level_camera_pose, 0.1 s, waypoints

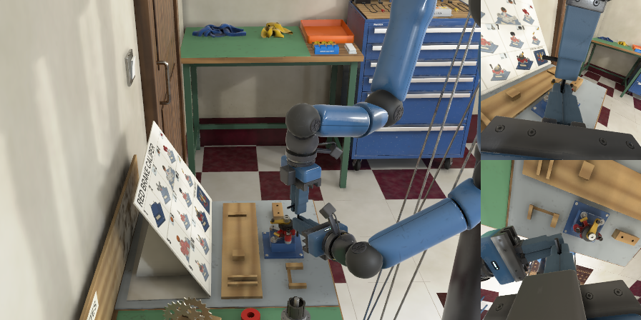R 133 717 1113, 0 100 -1, -51 1 86, 4. L 136 760 1107, -51 17 85, 86 0 51, 5. Base. Camera 881, 0 47 88, 100 1 0
R533679528500600499449501586004 L534690527449517585586500551005 B500500500

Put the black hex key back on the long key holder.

R533679529500600499449501586021 L534690527450518584586500551000
